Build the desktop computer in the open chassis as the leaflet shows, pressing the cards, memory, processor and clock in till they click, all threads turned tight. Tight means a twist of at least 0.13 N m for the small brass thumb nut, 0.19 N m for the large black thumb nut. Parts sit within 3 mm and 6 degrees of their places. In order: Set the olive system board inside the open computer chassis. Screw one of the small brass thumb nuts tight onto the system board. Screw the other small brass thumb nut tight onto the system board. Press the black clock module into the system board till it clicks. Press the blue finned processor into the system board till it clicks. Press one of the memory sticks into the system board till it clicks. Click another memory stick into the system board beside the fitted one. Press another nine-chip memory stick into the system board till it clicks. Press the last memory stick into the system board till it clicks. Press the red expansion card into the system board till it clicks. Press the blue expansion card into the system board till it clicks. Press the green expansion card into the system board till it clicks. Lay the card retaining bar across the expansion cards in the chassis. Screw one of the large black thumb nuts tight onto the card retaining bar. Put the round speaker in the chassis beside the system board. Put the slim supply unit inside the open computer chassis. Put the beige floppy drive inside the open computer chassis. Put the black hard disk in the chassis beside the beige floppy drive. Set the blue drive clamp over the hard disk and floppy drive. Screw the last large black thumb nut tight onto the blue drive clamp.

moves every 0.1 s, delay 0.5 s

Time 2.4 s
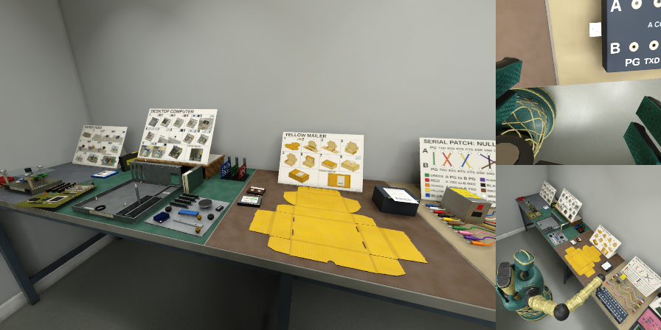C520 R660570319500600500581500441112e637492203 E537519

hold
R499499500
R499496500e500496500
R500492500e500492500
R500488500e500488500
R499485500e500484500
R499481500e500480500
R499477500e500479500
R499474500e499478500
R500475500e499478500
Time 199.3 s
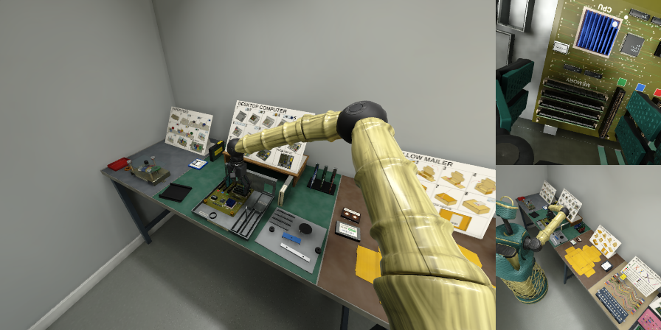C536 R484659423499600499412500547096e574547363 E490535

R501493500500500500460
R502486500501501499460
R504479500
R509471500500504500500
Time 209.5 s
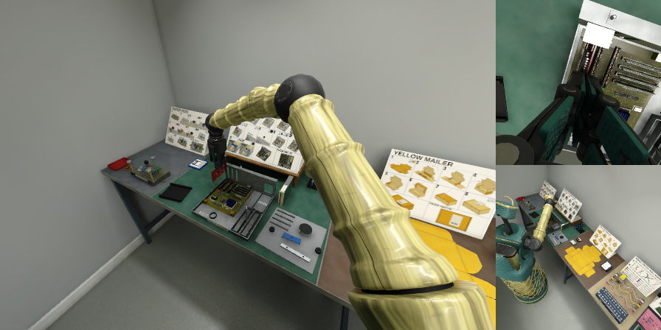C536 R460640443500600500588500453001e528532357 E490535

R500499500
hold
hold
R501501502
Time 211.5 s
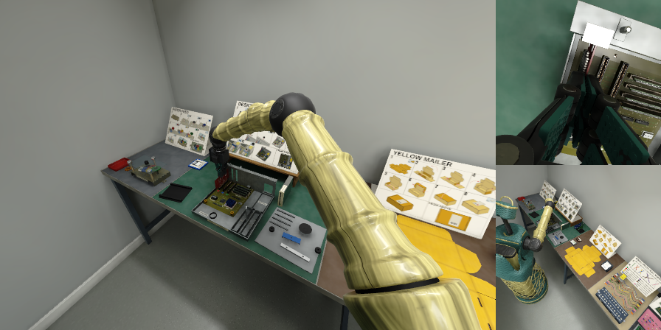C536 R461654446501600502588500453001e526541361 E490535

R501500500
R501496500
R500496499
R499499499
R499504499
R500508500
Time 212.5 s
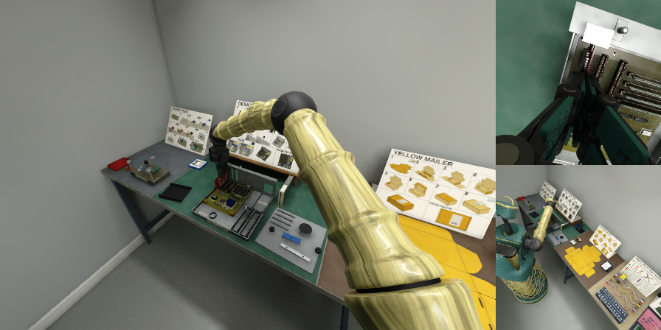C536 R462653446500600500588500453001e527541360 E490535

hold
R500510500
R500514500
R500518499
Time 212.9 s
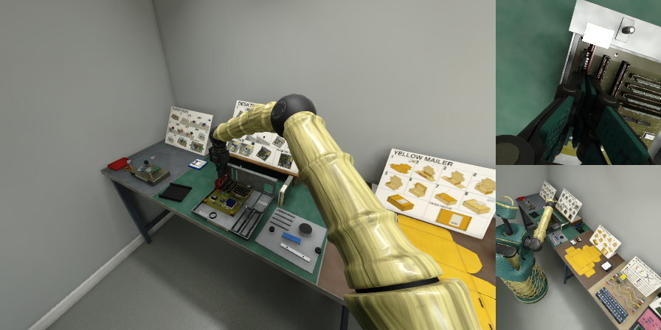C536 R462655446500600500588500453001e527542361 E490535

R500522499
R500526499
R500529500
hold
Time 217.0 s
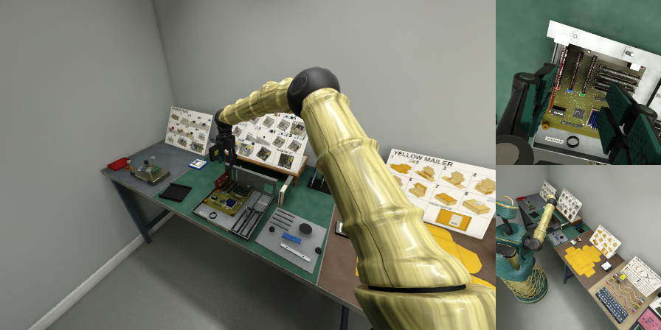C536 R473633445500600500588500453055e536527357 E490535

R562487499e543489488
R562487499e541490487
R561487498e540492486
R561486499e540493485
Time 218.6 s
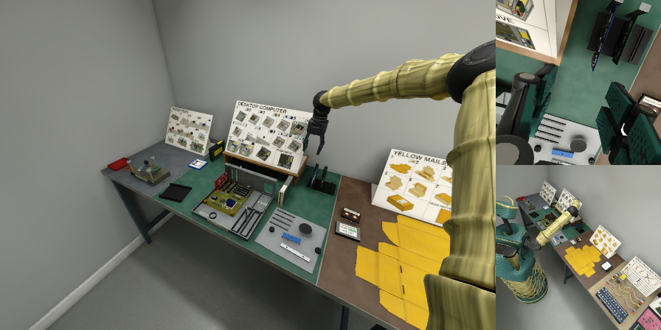C536 R580615445500600500588500453055e608513337 E490535

R499513499
R499506500e503505500
Re504503499
R499499500
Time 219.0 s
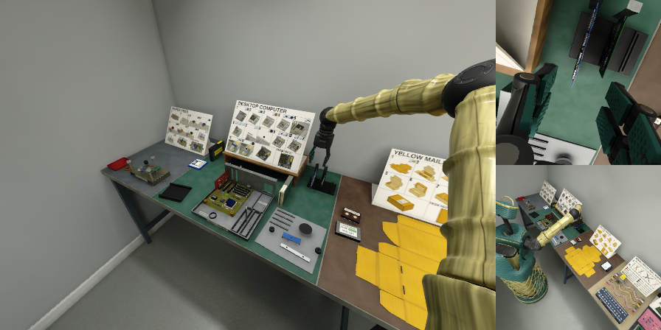C536 R588633445500600499588500453055e613521339 E490535

hold
hold
hold
hold
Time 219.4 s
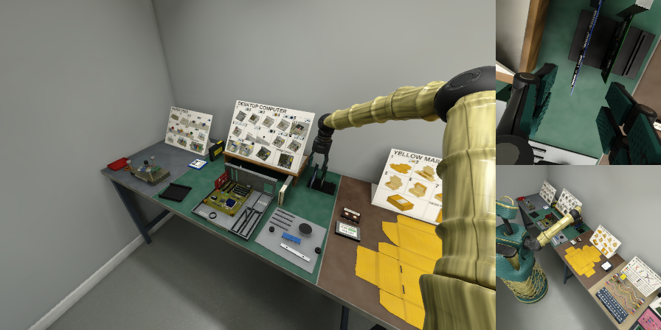C536 R588639445500600500588500453055e612525341 E490535

R501499499
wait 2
R499499499
hold
R500501502500500500460
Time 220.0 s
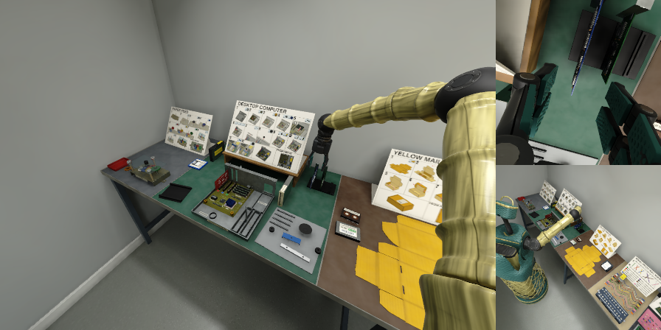C536 R588639445500600500588500453055e613525341 E490535

R502505505
R505511512
R509519520500501499500
R511523522499501498500
R509522520
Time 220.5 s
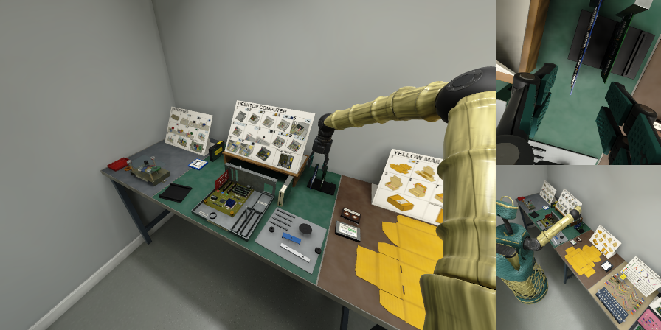C536 R589639445500600500588500453055e613525341 E490535

R506518513500500499500
R503516506
R501514501
R500512500
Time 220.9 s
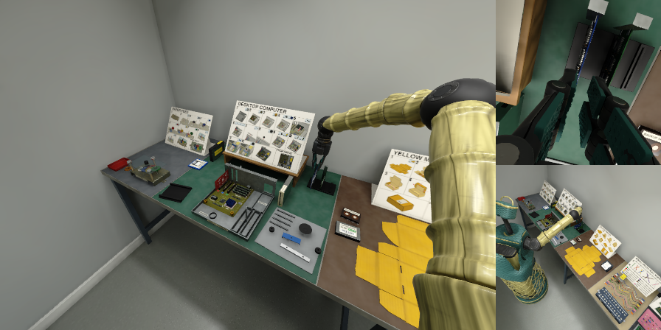C536 R592645452501600499588499452015e610531346 E490535

R500509499
R498503500
R499499500
hold
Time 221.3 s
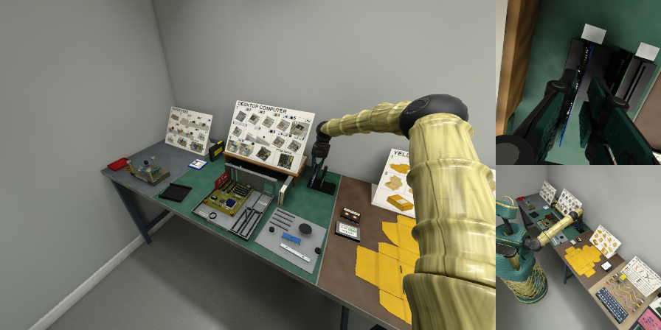C536 R594653457502600498588497452015e606540351 E490535

R500499499500500500485
hold
hold
hold
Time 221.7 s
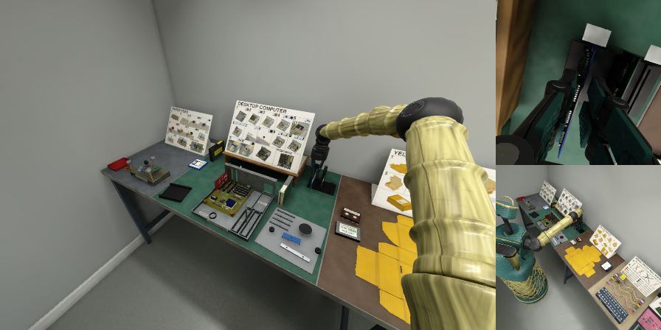C536 R594657457502600499588497452015e606542352 E490535

hold
hold
hold
hold
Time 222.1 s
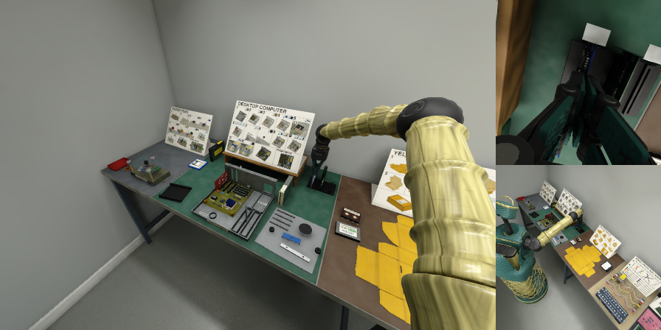C536 R594656457502600498588497452001e606542352 E490535

hold
hold
R499499500
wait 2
R499494500e503499498
R499488500e503495496
R499480499e503490495
R499472499e504487493
R499464499501500501500
R499460496
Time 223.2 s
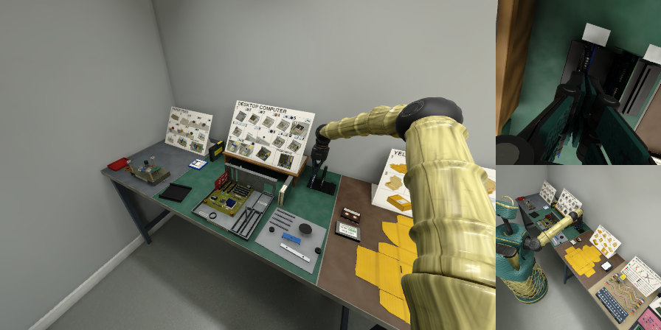C536 R594656457502600498588497452001e606542352 E490535

R500463481501500501500
R500470466
R500482454500500501500e528470466
R500490450e528474466
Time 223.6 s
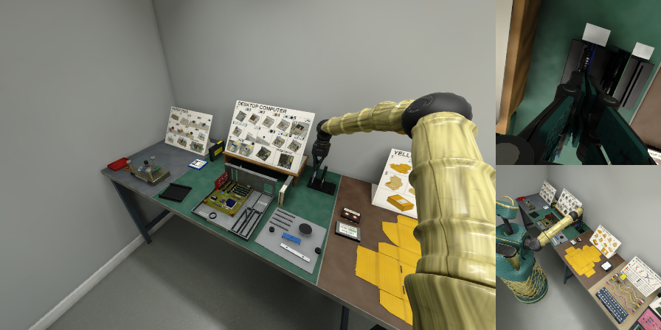C536 R594649457502600499588498452001e607538350 E490535

R499482460e520475470
R495464475e510475475
R489449488e501476481
R482440496e493475486
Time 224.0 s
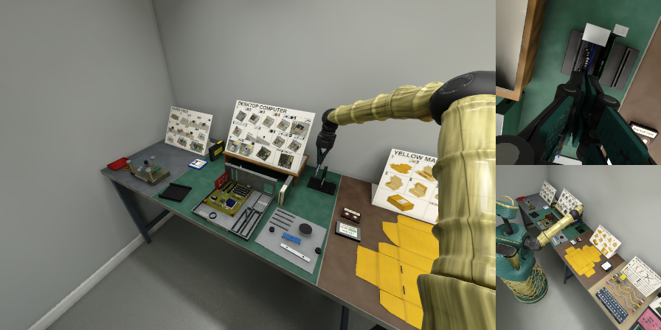C536 R594634449501600501588500452001e613525341 E490535

R470443501e483476493
R457453504e475479500
R446471505e469483508
R439486506e466488514
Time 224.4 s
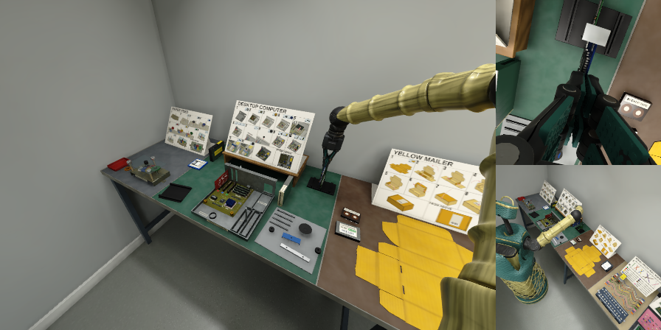C536 R594625433500600501588501452001e622513327 E490535

R436499505e464493517
R435504505e463496518
R435506504e462498519
R435507504e460500518
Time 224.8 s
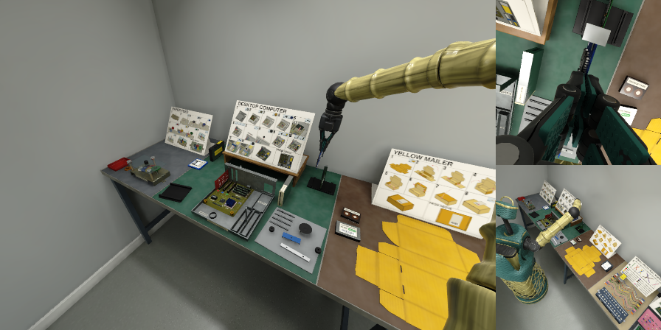C536 R582601432500600501588500452001e616503324 E490535

R433507504e458502518
R433507504500499500500e457504518
R435506505e457505517
R436507505e456507516
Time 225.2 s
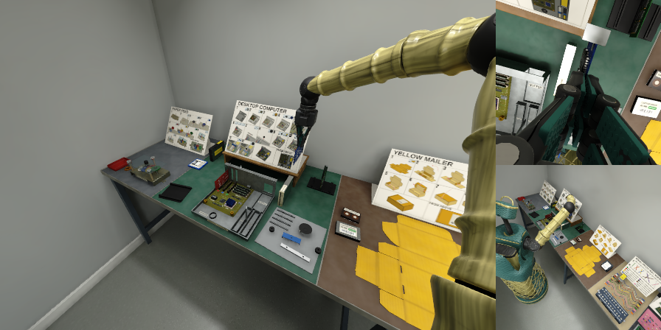C536 R555599434500600500588500452001e600499331 E490535

R437507505e456509514
R436507504e456511513
R436507504e454513513
R436506505e454515512
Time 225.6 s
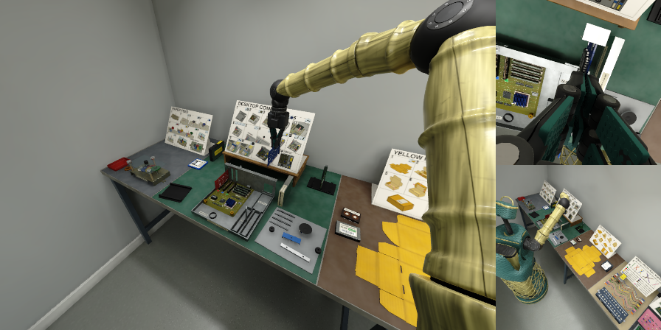C536 R526602436501600500588499453001e581500338 E490535

R440509504
R448513503
R463521503
R478528502
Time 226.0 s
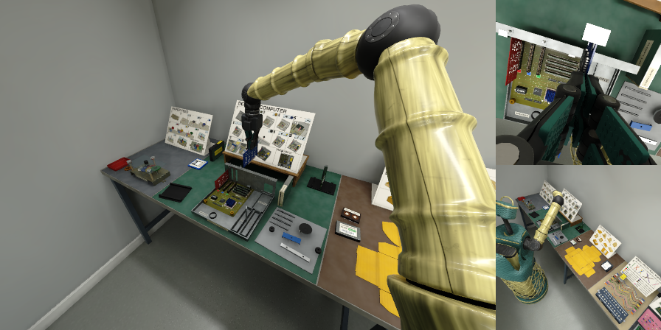C536 R498606437501600500588499453001e561504345 E490535

R492535501500500501500
R498536501e499518509
R499537500e500519510
R500537499e498518509
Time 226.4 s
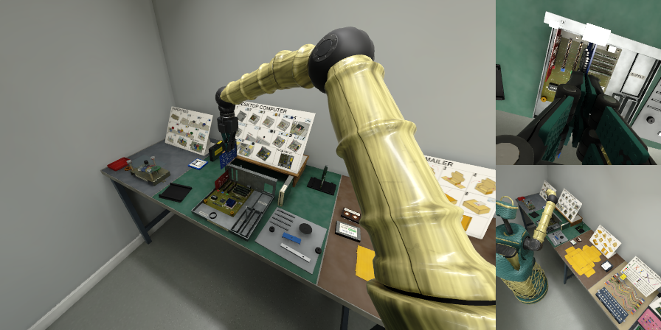C536 R473610439501600500588499453001e541511349 E490535

R500536499e497517507
R501533500e498517507
R501523500
R501514500
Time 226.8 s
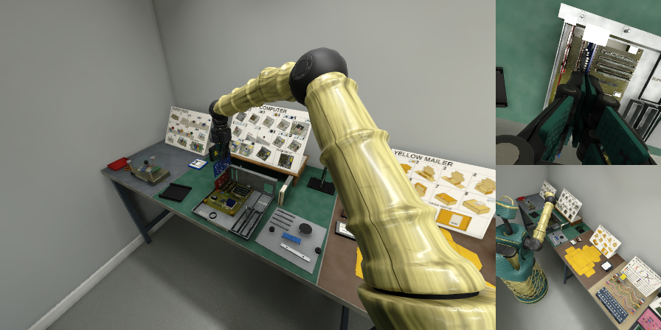C536 R466624440500600500588500453001e535519353 E490535

R500506499
hold
hold
hold
